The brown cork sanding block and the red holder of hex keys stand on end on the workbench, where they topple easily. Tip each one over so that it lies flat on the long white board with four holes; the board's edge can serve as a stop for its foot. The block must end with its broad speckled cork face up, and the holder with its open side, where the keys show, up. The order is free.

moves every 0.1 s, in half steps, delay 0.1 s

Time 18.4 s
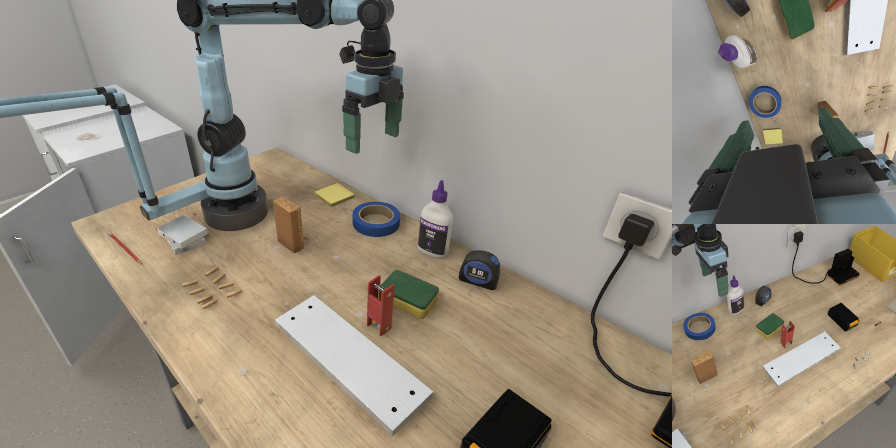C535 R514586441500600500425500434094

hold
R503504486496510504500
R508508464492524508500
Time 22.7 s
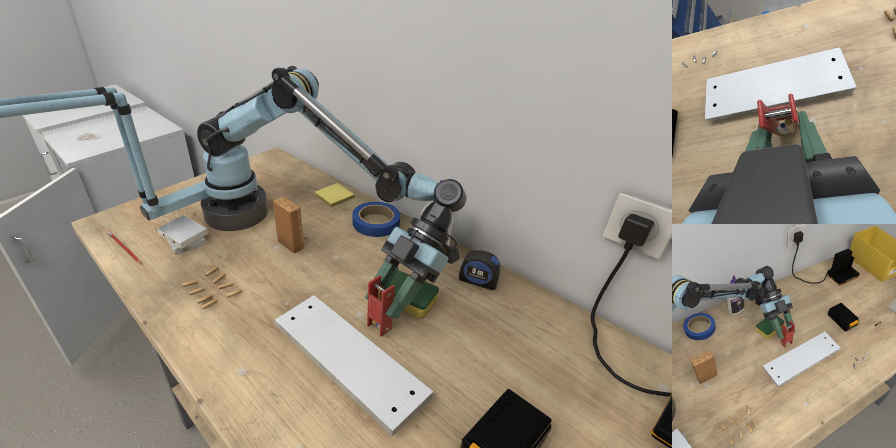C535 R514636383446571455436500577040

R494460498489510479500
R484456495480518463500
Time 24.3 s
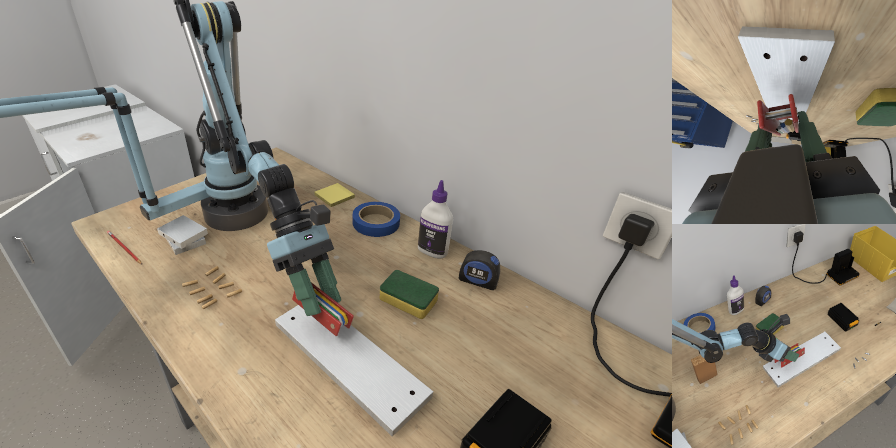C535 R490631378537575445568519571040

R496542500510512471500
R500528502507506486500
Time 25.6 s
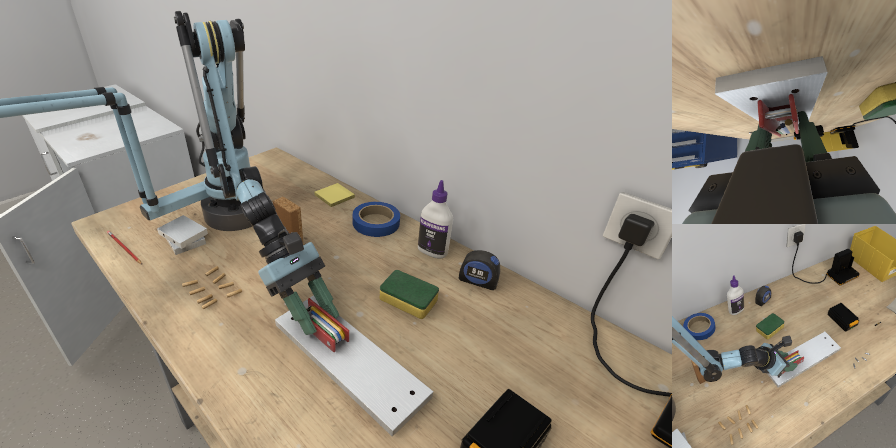C535 R489640378547571447575500566040

hold
hold
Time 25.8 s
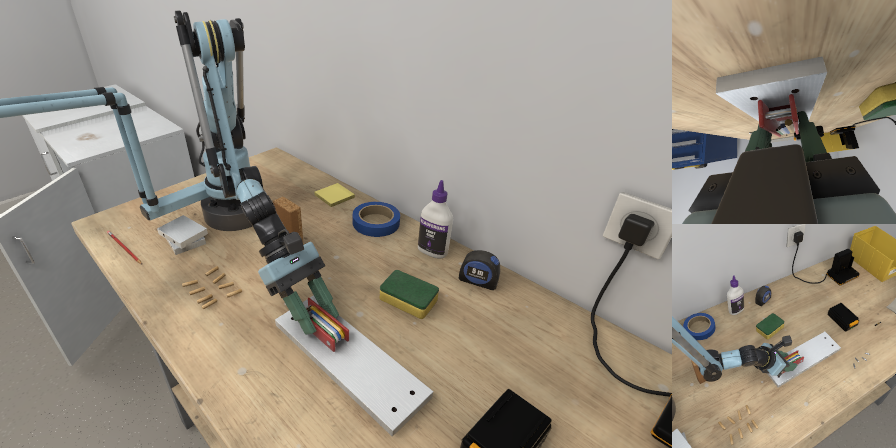C535 R489640378547571447575500566040

hold
hold
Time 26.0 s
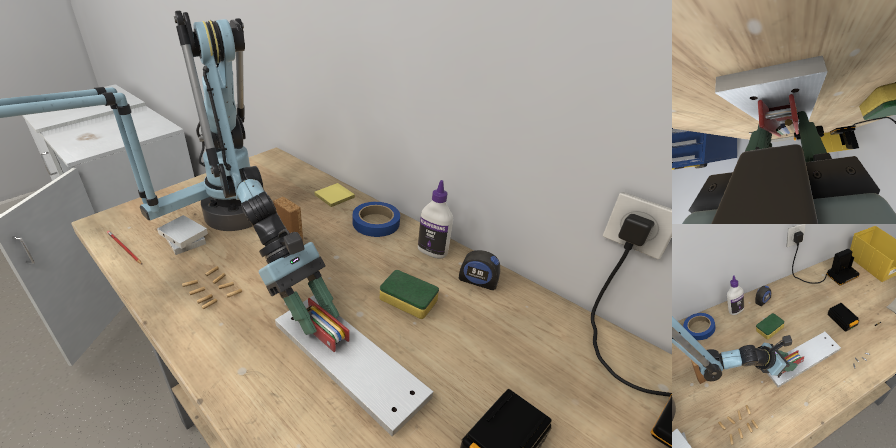C535 R489640378546571447575500566040

hold
R500500500500500498524
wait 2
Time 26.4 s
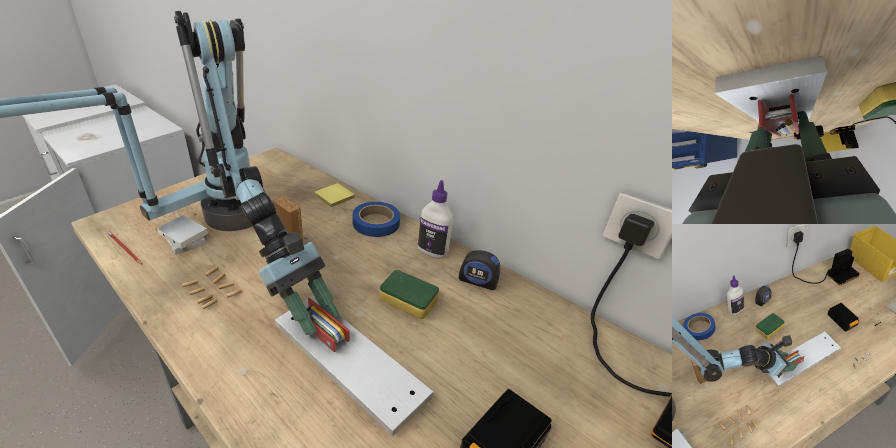C535 R489640378547571447575500567040

hold
hold
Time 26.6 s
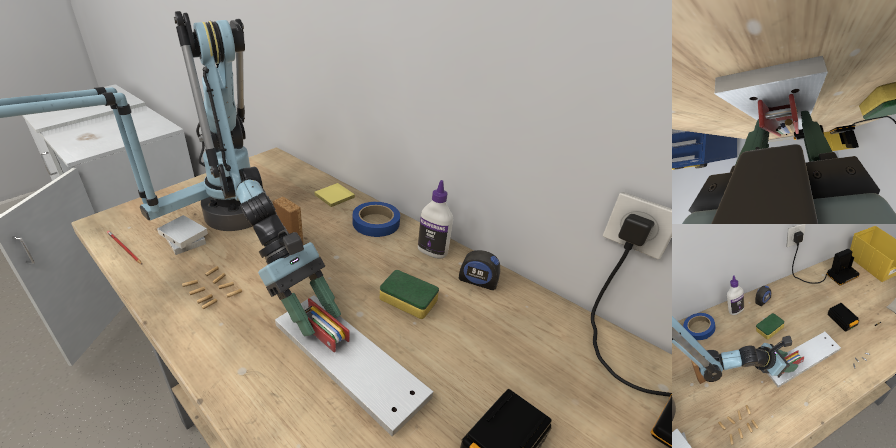C535 R489640378547571447575500566055

hold
hold
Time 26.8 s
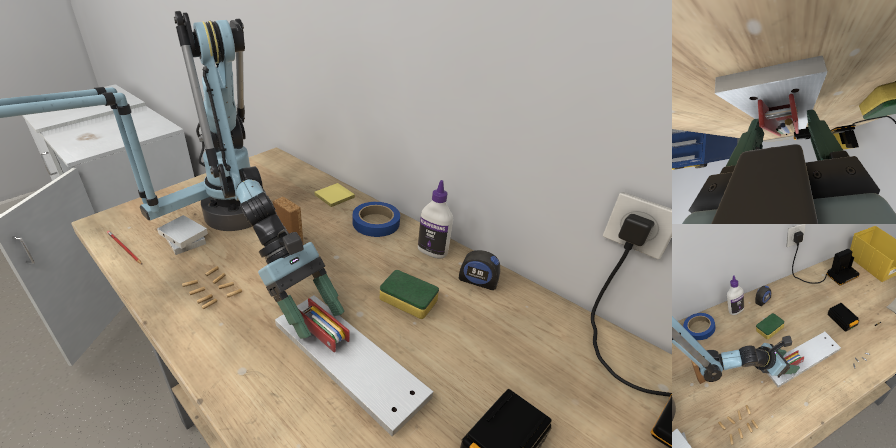C535 R489640378547571447575500566064

hold
R495472510498500504500
R489446521496496508500
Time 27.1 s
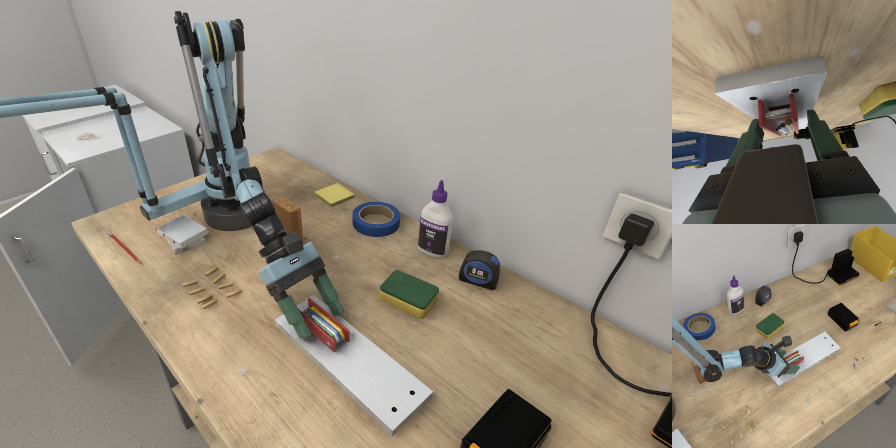C535 R489640378547571447575500566064

R484440537493488524500
R483446549488478543530
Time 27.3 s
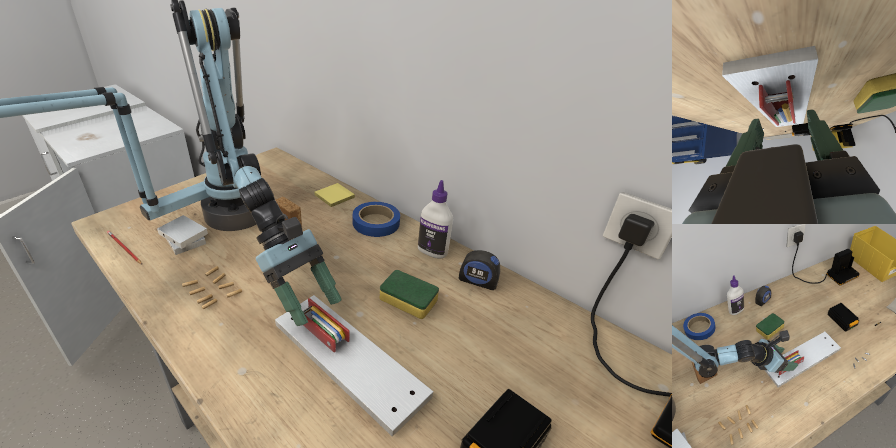C535 R488633380545572447573504568064

R480452565483470557500
R476454575484464567500
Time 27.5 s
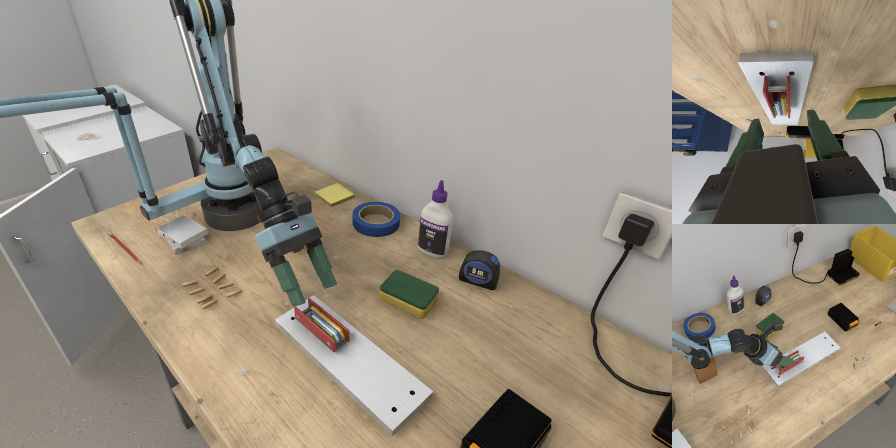C535 R486628386536577447565520573064

R474460584488460571500
R475462586494458570500
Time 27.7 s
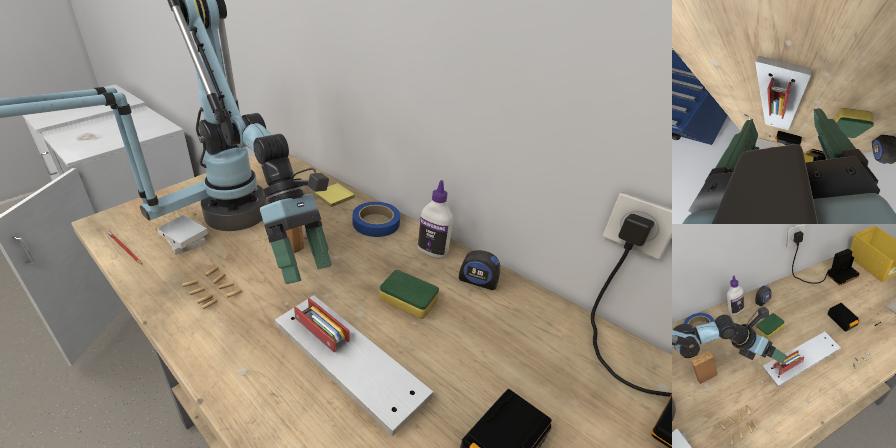C535 R483623394524581447547538579089

R475466588500456568500
R475468589504456570500
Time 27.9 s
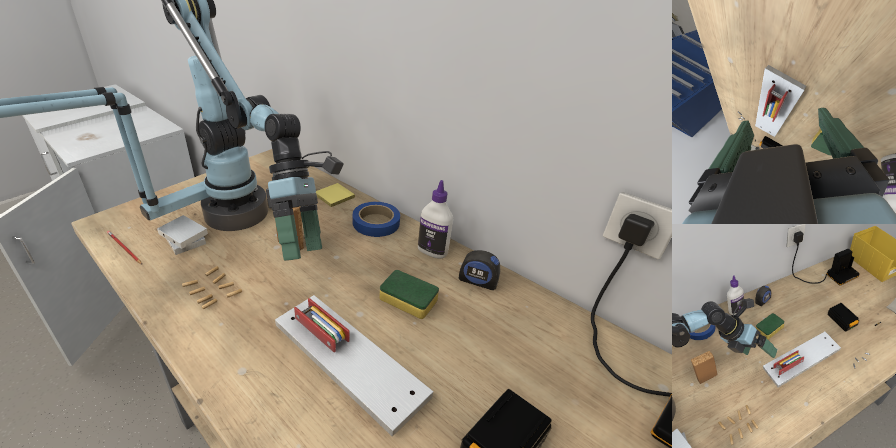C535 R481619403511585448524549584094

R475472591508456570500
R475474593514456567500
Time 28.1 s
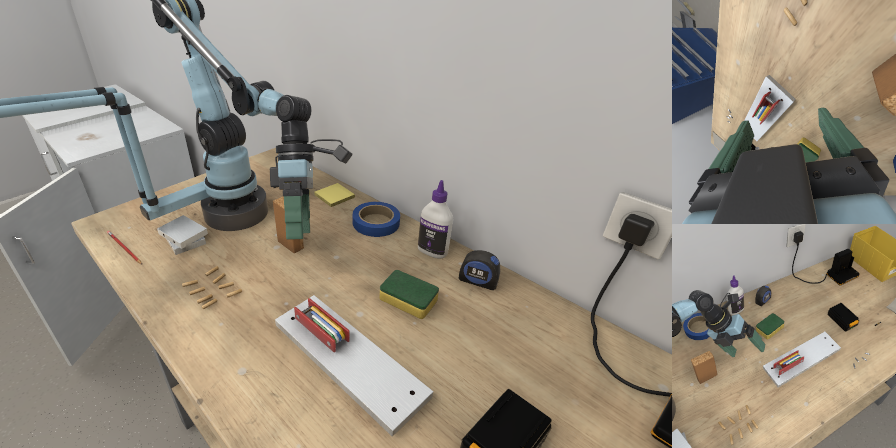C535 R478616413498586450498550586094

R475476595520454567500
R475480597524456565500
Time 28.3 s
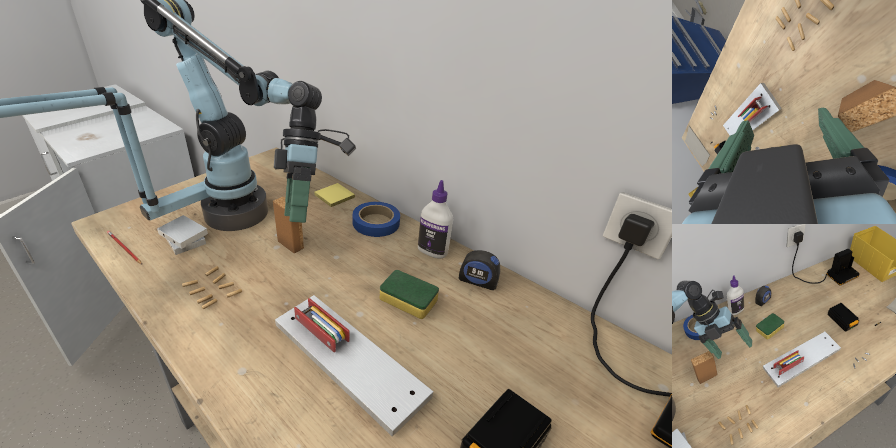C535 R475613422485587452473543586094

R477488593527458561500
R479498587529462557500
